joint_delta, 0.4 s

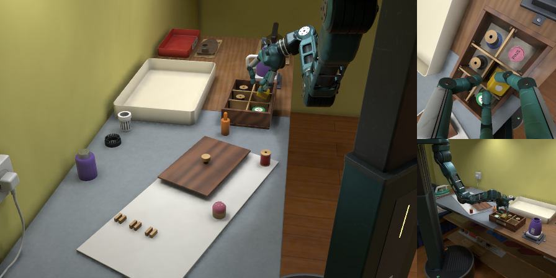R joints 36 26 87 61 -90 111, 553 -159 912, 33 22 -92, -64 -66 -39, 31, tips 0 -18 150, 23 13 153, -24 14 153. Torso joints 685. Base. Camera -584 822 1616, 70 -47 -53, -56 -83 -1

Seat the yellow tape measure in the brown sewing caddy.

R500488455502529447485t500500499i488493495m512493495 B500500500
